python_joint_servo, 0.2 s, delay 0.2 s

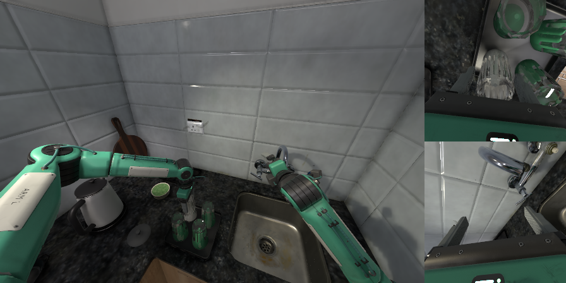R joints 35 28 -31 128 6 -82 101, 635 -172 327, 93 9 -35, -27 -48 -83, 110. L joints 94 36 -114 97 91 -66 -36, 599 179 105, 1 -3 -100, -100 9 -1, 76. Torso joints 738. Base. Camera 147 11 696, 87 10 -47, 12 -99 0
right.servo_j([0.617, 0.483, -0.535, 2.241, 0.112, -1.434, 1.759])
right.gripper.move(0.110)
left.servo_j([1.646, 0.633, -1.998, 1.693, 1.595, -1.150, -0.624])
left.gripper.move(0.076)
torso.move(0.738)
base.move(0.000, 0.000, 0.000)

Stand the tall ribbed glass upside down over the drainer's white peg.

left.servo_j([1.665, 0.642, -1.986, 1.706, 1.607, -1.172, -0.625])
